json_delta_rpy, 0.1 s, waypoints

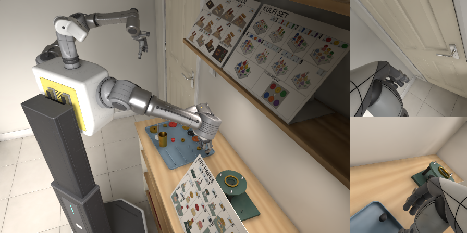R 458 -477 74, -1 0 -100, -35 -94 1, 35, tips 14 25 134, 25 77 135, 7 76 135, -11 43 72. L 662 82 488, 0 0 -100, -94 -35 0, 104, tips 9 10 133, 25 -112 135, 6 -113 135, -11 -113 131. Base. Camera -555 -843 1083, 70 39 -59, 49 -87 1

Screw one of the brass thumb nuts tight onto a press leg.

{"right": {"position": {"x": 28.4, "y": 33.8, "z": -15.1}, "rotation": {"roll": -0.3, "pitch": -0.5, "yaw": -1.0}, "thumb": {"thumb_x": 0.3, "thumb_y": -0.4, "thumb_z": 0.1}, "index": {"index_x": 0.0, "index_y": 0.2, "index_z": 0.0}, "middle": {"middle_x": 0.0, "middle_y": -0.3, "middle_z": 0.1}, "ring": {"ring_x": 0.0, "ring_y": -0.1, "ring_z": 0.1}}, "left": {"position": {"x": -1.1, "y": -0.4, "z": 0.9}, "rotation": {"roll": 0.2, "pitch": 0.2, "yaw": -0.9}}, "base": {"forward": 0.0, "left": 0.1, "turn_left": 0.0}}
